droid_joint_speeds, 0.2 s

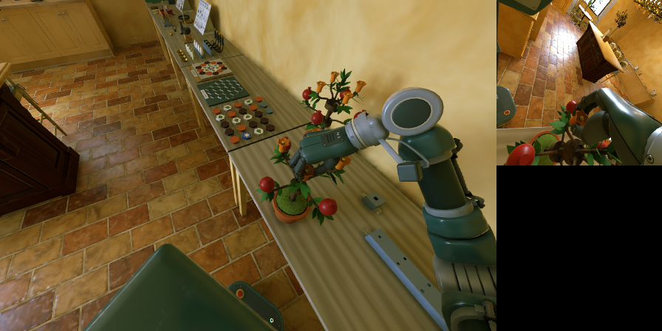R joints 60 20 -45 108 95 -96 -43, 407 63 1228, 5 9 -99, -51 86 5, 11, tips 15 33 124, 24 60 125, 6 58 125, -10 43 56, -22 42 51. Torso joints 881. Base. Camera 116 39 1594, 50 34 -79, 56 -83 0

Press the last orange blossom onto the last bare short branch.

[-0.04, 0.01, -0.02, 0.00, -0.03, 0.02, -0.03, 1.00, 0.000, 0.000, 0.000, 0.000, 0.000, 0.000, 0.000, 0.000, 0.000, 0.000, 0.000, 0.000, 0.000, 0.000, 0.000, 0.000, 0.000, 0.000, 0.00]
